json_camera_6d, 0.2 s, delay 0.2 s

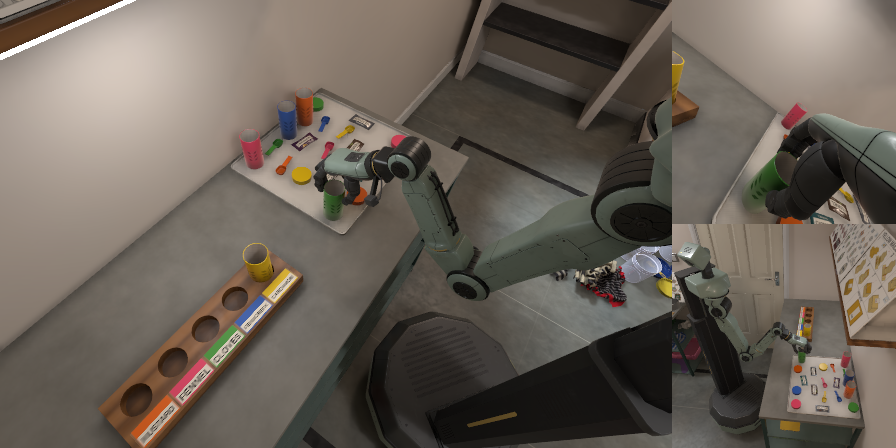R -4 -84 924, -18 46 87, -80 -59 15, 52, tips 19 19 149, 31 90 150, 8 91 150, -14 49 80. Base. Camera 822, 4 -56 -83
{"arm": {"position": [-0.004, -0.084, 0.924], "rotation": [-0.577, 0.665, -0.473, -0.797, -0.587, 0.147], "gripper": 0.052, "thumb": [0.019, 0.019, 0.149], "index": [0.031, 0.090, 0.150], "middle": [0.008, 0.091, 0.150], "ring": [-0.014, 0.049, 0.080]}, "base": [0.000, 0.000, 0.000]}

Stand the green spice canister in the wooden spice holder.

{"arm": {"position": [-0.004, -0.084, 0.924], "rotation": [-0.577, 0.665, -0.473, -0.797, -0.586, 0.147], "gripper": 0.035, "thumb": [0.021, 0.034, 0.147], "index": [0.030, 0.084, 0.149], "middle": [0.008, 0.085, 0.149], "ring": [-0.014, 0.049, 0.076]}, "base": [0.000, 0.000, 0.000]}
